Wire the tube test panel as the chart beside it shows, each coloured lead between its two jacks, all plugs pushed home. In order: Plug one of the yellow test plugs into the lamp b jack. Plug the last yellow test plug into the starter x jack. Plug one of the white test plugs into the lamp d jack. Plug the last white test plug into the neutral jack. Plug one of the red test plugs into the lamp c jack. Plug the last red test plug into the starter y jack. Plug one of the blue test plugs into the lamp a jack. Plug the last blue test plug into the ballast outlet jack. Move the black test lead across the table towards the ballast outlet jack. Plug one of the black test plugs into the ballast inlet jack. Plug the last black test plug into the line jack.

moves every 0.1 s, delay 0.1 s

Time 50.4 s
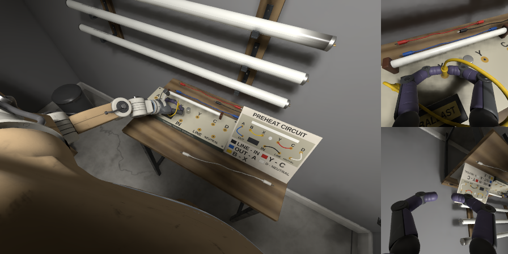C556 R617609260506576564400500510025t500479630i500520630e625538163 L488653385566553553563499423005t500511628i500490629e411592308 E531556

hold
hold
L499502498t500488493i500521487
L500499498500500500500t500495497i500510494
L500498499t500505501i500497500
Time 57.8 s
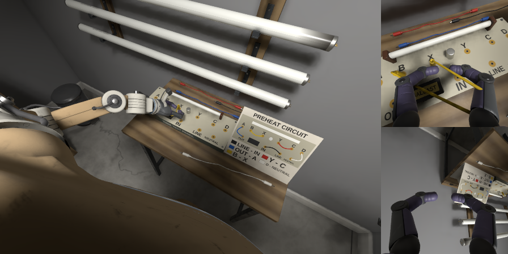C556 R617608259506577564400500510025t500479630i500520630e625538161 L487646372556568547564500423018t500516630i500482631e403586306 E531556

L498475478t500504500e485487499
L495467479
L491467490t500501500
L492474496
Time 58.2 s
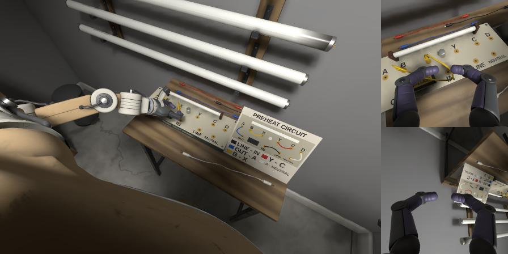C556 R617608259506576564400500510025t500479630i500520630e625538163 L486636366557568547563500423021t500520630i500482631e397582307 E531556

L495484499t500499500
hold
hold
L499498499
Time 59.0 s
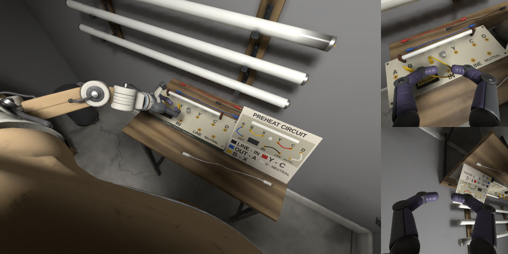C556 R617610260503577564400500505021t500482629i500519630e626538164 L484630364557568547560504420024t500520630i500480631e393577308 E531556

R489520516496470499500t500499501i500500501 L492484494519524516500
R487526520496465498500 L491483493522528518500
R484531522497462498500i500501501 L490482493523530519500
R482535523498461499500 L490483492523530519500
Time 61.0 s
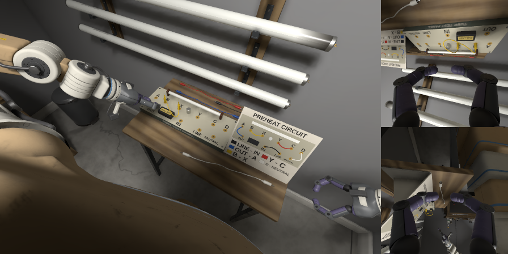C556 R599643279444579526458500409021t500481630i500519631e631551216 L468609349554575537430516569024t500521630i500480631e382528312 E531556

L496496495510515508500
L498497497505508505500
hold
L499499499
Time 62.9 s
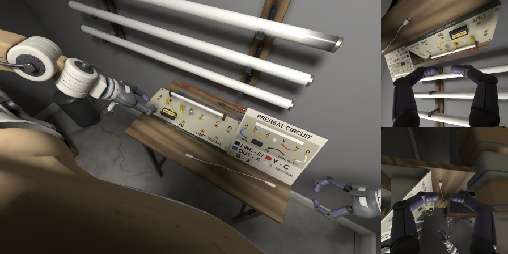C556 R599643279444578526458500409021t500481630i500519631e630552217 L466608348553577537443500582024t500521630i500480631e381525312 E531556

B495547500
B494553500
B493558501
B492561501
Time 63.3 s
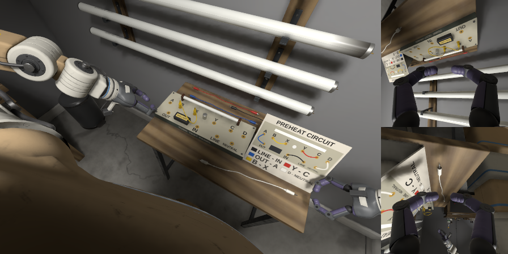C556 R599643279444579526458500409021t500481630i500519631e630552217 L466608348553577537443500582024t500521630i500480631e382525312 E531556

B492566500
B492569500
B491569500
B491569501
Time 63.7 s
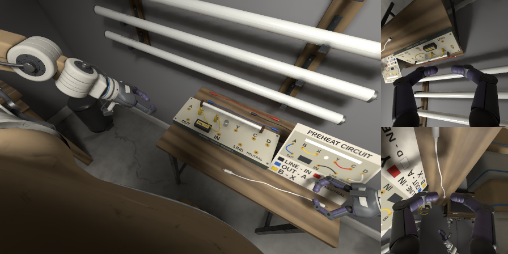C556 R599643279444579526458500409021t500481630i500519631e631552216 L467609348553577536443500582024t500521630i500480631e382525312 E531556

B492567501
B492565500
B493561500
B493556500
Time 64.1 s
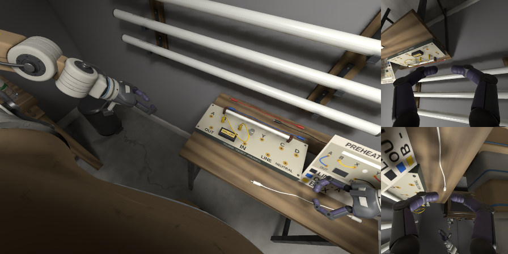C556 R600643279444579526458500409021t500481630i500519631e631552216 L467609348553577536443500582024t500521630i500480631e383525312 E531556

B494552500
B494546500
B495538501
B496531500
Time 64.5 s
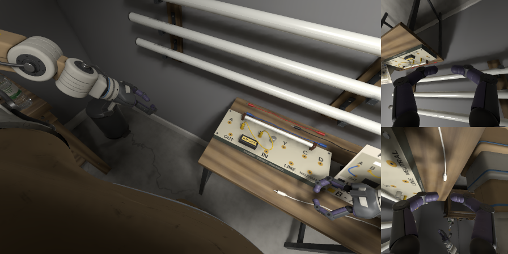C556 R600643279444579526458500409021t500481630i500519631e631552216 L467609348553577536443500582024t500521630i500480631e383525312 E531556

B497523500
B498514500
hold
hold
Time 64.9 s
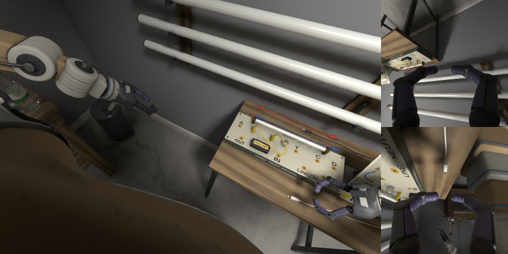C556 R600643279444579526458500409021t500481630i500519631e632552216 L467609348553577536443500583024t500521630i500480631e383525312 E531556

R500500499
R498507500
R496516501
R495525500500499500500
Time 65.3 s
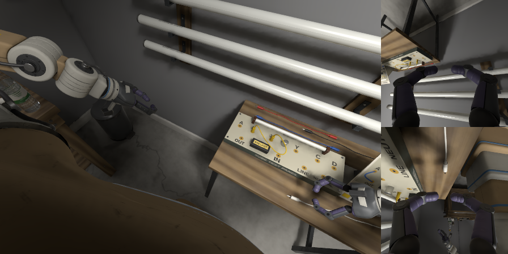C556 R599644280444579526458500409021t500481630i500519631e630552217 L467609348553577536443500582024t500521630i500480631e382525312 E531556

R495530501
R496532500
R496530500501500500500
R497524500
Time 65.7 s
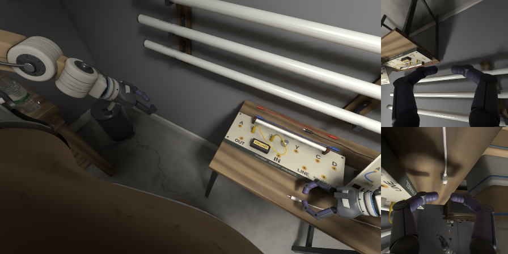C556 R598656280443578525459499409021t500481630i500519631e627560222 L467609348553577536443500582024t500521630i500480631e382525312 E531556

R497519500
R499513500
R500509499
R500504499
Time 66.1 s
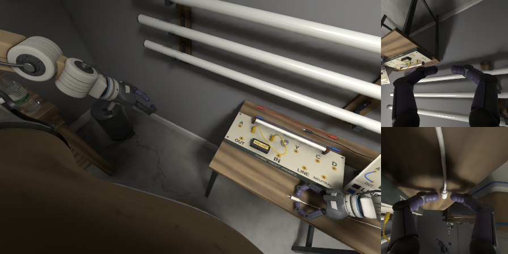C556 R597665280443578525459500409021t500481630i500519631e623567225 L467609348553577536443500582024t500521630i500480631e382525312 E531556

hold
hold
R500501498t500505501i500496501
hold
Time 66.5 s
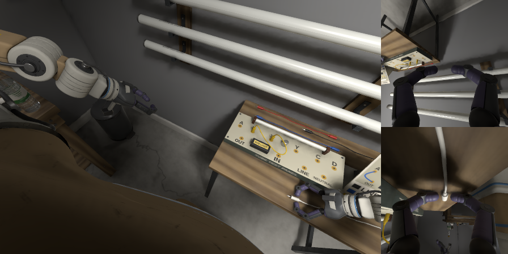C556 R597666281443578526459501409021t500481629i500519630e622567225 L467609348553577536443500582024t500521630i500480631e383525312 E531556

Ri500496501
Rt500503500i500495500
hold
Rt500502500i500495500
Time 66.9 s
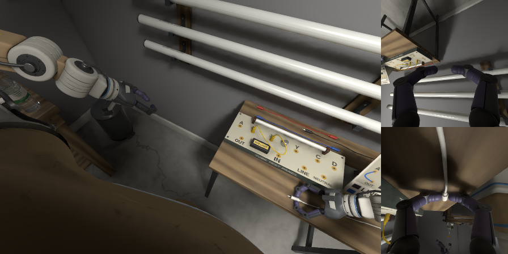C556 R597666281443578526459501409010t500487629i500514630e622567225 L467609348553577536443500582024t500521630i500480631e383525312 E531556

Rt500498500i500500501
Rt500500499i500497499
Rt500503498i500494497
Rt500504498i500493496
hold
Rt500505498i500493497
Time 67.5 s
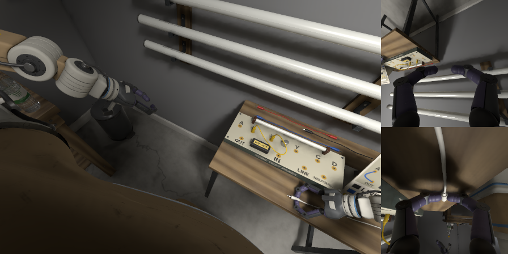C556 R597666281443578526459500409008t500487628i500511629e622567225 L467609348553577536443500582024t500521630i500480631e383525312 E531556

Rt500504499
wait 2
R501492498t500508496i500487493
R502484500500500498500t500513492i500480487
R509477508502498491500t500513492
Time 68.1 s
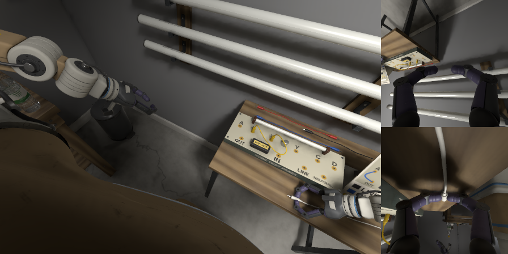C556 R597665280443578526459500409007t500487629i500511629e623567225 L467609348553577536443500582024t500521630i500480631e383525312 E531556

R517475517504495483500t500511494i500482490
R525474525506493475500t500510495i500484491
R530474529506492471500t500508496i500487493
R533475531505491468500t500507496i500488493
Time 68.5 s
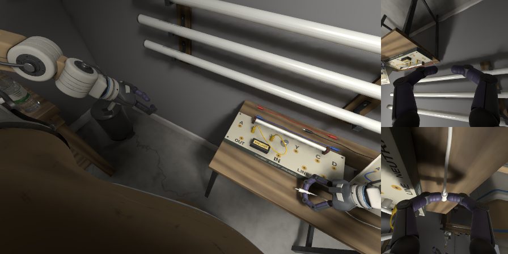C556 R603656287460587527465513407006t500488629i500511630e626557225 L467609348553577536443500582024t500521630i500480631e382525312 E531556

R534478530503491466500t500509495i500485491
R533483527501491465500t500511494i500483489
R532486524500490464500t500512492i500481487
R531489520498490464500t500513491i500479485
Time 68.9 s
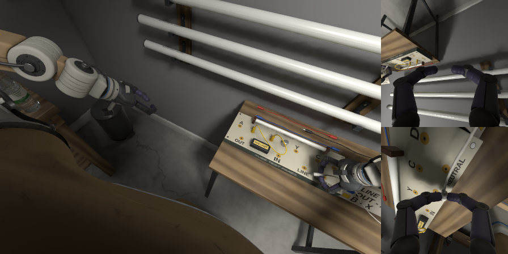C556 R618648299499596529488529405006t500488629i500511630e624547235 L467609348553577536443500582024t500521630i500480631e382525312 E531556

R529492516496491463500t500515490i500477483
R526496512495492463500e468512534
R524499508494493463500t500516490i500476483e465524530
R522502504493494464500e464534524
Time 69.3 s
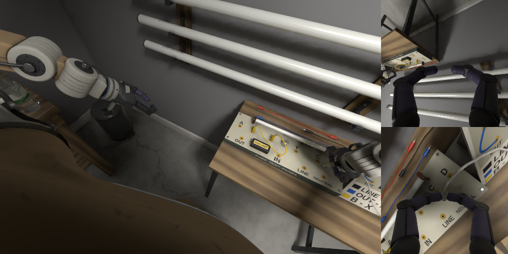C556 R632645306541587528514524404006t500489629i500511630e614547248 L467609348553577536443500582024t500521630i500480631e383525312 E531556

R519504500493495467500e464537518
R514505497494496474500e470534510
R510504496496498481500e476529505
R506503496498499489500
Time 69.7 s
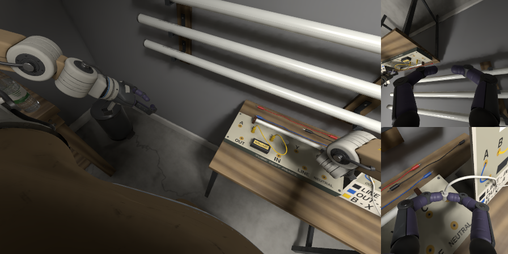C556 R641645308573564525529505404006t500489630i500511631e602559254 L467608348553577536443500582024t500521630i500480631e383524312 E531556

Rt500514491i500477484
Rt500510493i500482488
Rt500506496i500487492
R500499498
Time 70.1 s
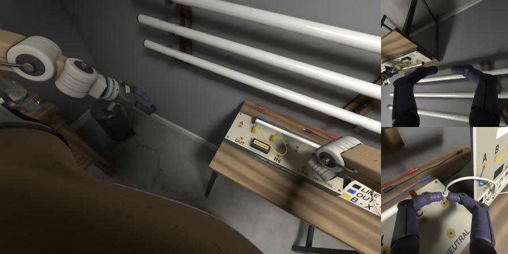C556 R642646307579557525530500405006t500489630i500511631e599563255 L467609348553577536443500582024t500521630i500480631e383524312 E531556

Rt500507496
hold
hold
R500502498499500502500
R499505498498500503500
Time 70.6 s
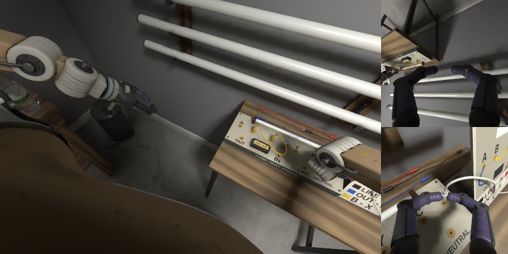C556 R642646307579557525530500405006t500488630i500511631e599564255 L467609348553577536443500582024t500521630i500480631e383524312 E531556

R499506498498500503500
R499506498499499503500
R500507498
R500506498
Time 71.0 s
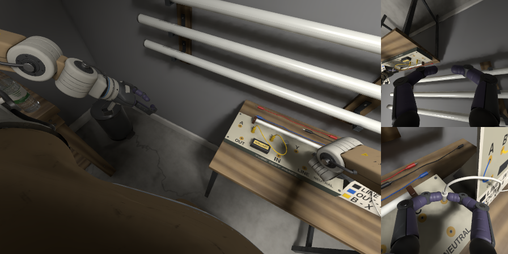C556 R642650307576561524530499405006t500488630i500511631e599564255 L467609348553577536443500582024t500521630i500480631e383524312 E531556

R500503499500500500500
Rt500508495i500486491
R500501498t500510494i500484490
Rt500511493i500481488
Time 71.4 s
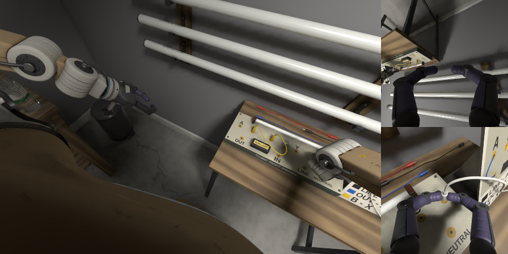C556 R642651307576561523530499405006t500488630i500511631e598565255 L467609348553577536443500582024t500521630i500480631e383525312 E531556

Rt500513492i500479486
Rt500515490i500476483
R500501498t500516489i500475481
R500502498
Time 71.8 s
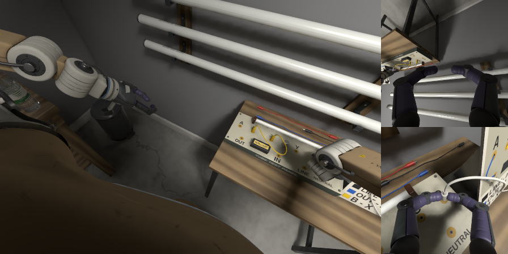C556 R642651307576561524530499405006t500488630i500511631e598565255 L467609348553577536443500582024t500521630i500480631e383525312 E531556

hold
R500502498
hold
hold
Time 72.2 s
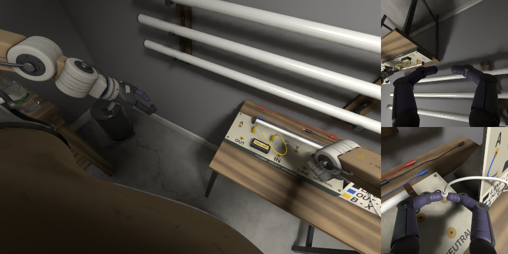C556 R642652307576561524530499405006t500488630i500511631e598566255 L467609348553577536443500582024t500521630i500480631e383525312 E531556

R499502498
R499504498
R499506498
R499507498
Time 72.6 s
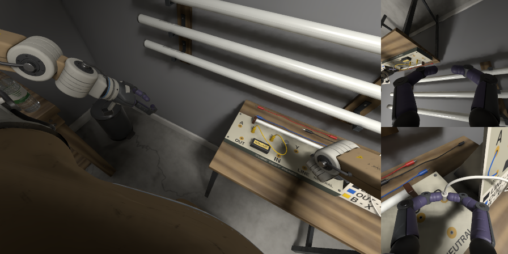C556 R642652307576560524530499405006t500488630i500511631e597567255 L467609348553577536443500582024t500521630i500480631e383525312 E531556

R499508497
R499507497
R500505498
hold
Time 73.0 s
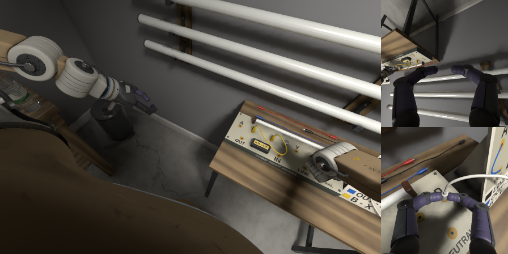C556 R642654307576560524530499405006t500489630i500512631e596568255 L467609348553577536443500582024t500521630i500480631e383525312 E531556

hold
hold
R500501498t500512493i500480487
R501500498t500504498i500492497
R501499499t500499500i500501500
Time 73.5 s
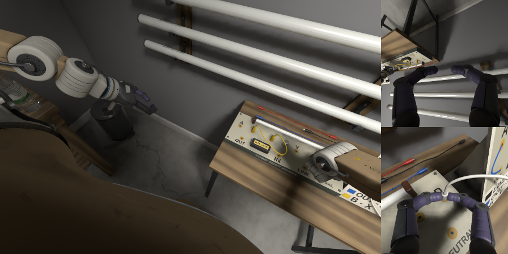C556 R642654307576561524530499405006t500488630i500511631e596568255 L467609348553577536443500582024t500521630i500480631e383525312 E531556

Rt500497500i500503500
Rt500494500i500505500
Rt500492500i500508500
hold
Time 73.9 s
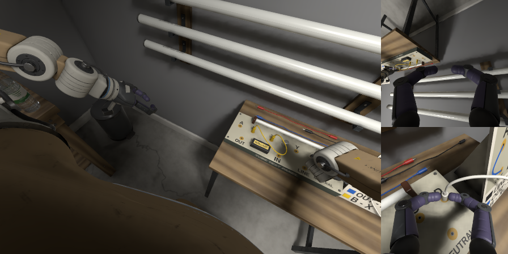C556 R642654307576561523530499405014t500484630i500515631e596568255 L467609348553577536443500582024t500521630i500480631e383525312 E531556

Rt500498500i500503500
R500498498
hold
Rt500501500i500498500
hold
R497496497i500499500
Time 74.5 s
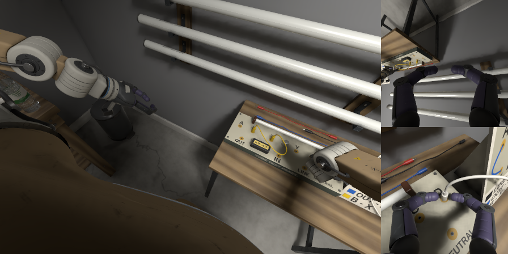C556 R642654307576561524530499405021t500481630i500519631e596568254 L467609348553577536443500582024t500521630i500480631e383524312 E531556

R493493496
R489490495
R486487494
R484485493
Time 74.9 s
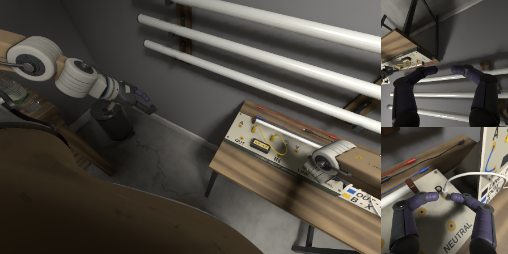C556 R639651306576561524531499405020t500481630i500518631e598566255 L467609348553577536443500582024t500521630i500480631e383524312 E531556

R483484492501501501500
R489484492505505503500t500504500i500495500
R498486490512512507500
R506487487518519511500t500504500i500495500
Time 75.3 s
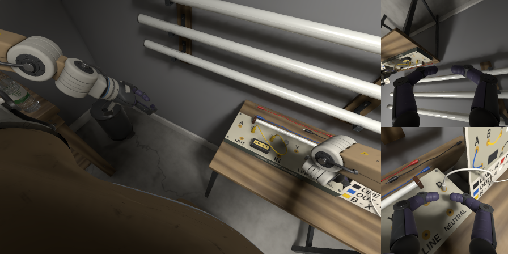C556 R633645303575562524527505404016t500483630i500516631e601562254 L467609348553577536443500582024t500521630i500480631e383524312 E531556

R510487483523524513500t500503501i500496500
R511486481525526514500t500503500
R511487480526526514500t500499500i500499500
R511489480524525513500t500502498i500494497
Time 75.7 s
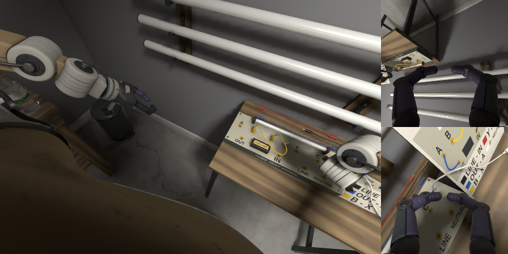C556 R636640297570568521491538408008t500487630i500512631e610560247 L467609348553577536443500582024t500521630i500480631e383524312 E531556

R511492481521522512500t500499500i500499500
R512495483519520511500t500503499i500495498
R514497485517520512500t500501501i500502501
R517499486517522513500
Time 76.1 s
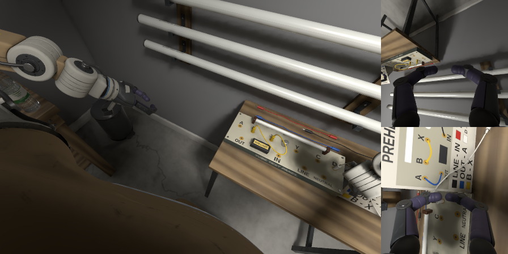C556 R641638290565573521457558431003t500488629i500508629e620559236 L467609348553577536443500582024t500521630i500480631e383524312 E531556

R519501486517523513500
R520503485517525514500
R521503485516526515500
R522505484516527516500
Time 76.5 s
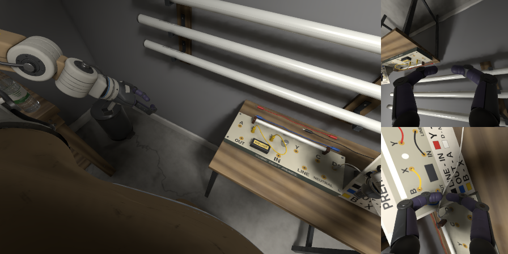C556 R648639285557580518428559465005t500488630i500510630e625559226 L467609348553577536443500582024t500521630i500480631e382524312 E531556

R522506483516528515500
R522507481516530516500
R521507479516532516500
R520508476516533516500
